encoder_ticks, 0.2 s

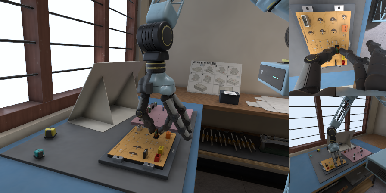R joints 3 46 40 123 -49 35 -105, 498 266 93, -9 -1 -100, -99 4 9, 5, tips 0 -16 175, 30 95 176, 0 12 178, -30 102 174. Torso joints 598. Base. Camera 346 827 330, 33 -92 -23, -94 -35 6
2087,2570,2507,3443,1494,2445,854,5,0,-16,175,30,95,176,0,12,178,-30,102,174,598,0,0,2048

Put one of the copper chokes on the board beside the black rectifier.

2044,2593,2499,3409,1491,2447,879,0,0,-9,172,30,95,176,0,1,173,-30,108,170,598,0,0,2048
